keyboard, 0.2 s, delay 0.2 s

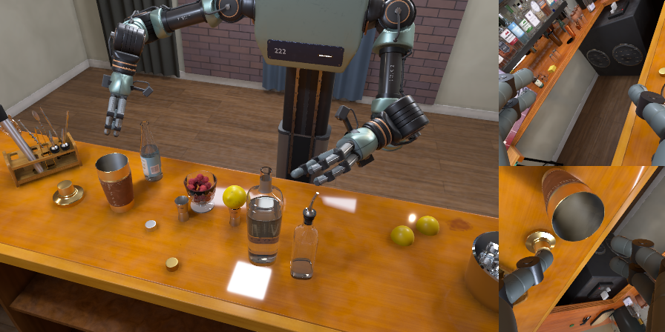R -364 560 899, -25 88 -41, 29 -33 -90, 56, tips 0 -37 145, 12 36 147, -12 36 147. L 116 463 583, -86 27 -43, -20 59 78, 92, tips 0 55 146, 12 -54 146, -12 -54 146. Camera 815, 0 61 79, 100 -1 0

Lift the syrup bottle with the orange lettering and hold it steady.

R> d7 r5 w33 i8 e3 l11 L> a24 f15 s5 i11 e5 j1
